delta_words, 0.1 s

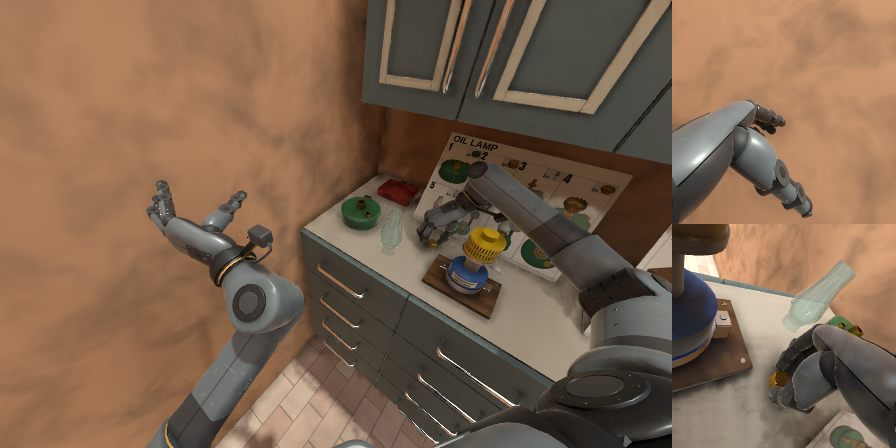R 302 510 504, 0 100 0, -100 0 0, 23, tips 17 27 123, 25 66 124, 6 66 125, -13 40 66. L -227 224 331, -18 -11 98, 96 20 19, 96, tips 17 13 122, 29 -106 123, 6 -107 125, -18 -107 121. Base. Head -16 41. Camera 532, 0 66 75, 100 0 0

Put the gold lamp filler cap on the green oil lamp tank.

R right 0 close 21t502522493i499491497m500491496r500500497 L right 0i500500500m500500500r500500500 B500500500
